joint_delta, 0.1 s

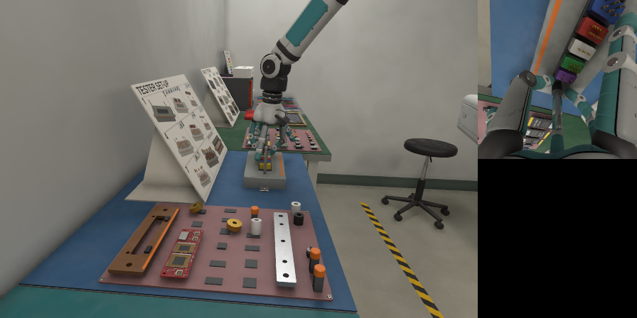R joints 15 46 93 -2 36 -2, 638 -158 46, 8 -4 -100, 98 -20 9, 29, tips 0 -23 147, 110 -36 132, 13 18 147, -13 18 147, -112 -37 129. Torso joints 694. Camera 358 720 322, 37 -87 -32, -92 -40 2

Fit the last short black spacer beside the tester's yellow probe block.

R500490501500510500497t500502500i504499496m499499500r501498499l500500500
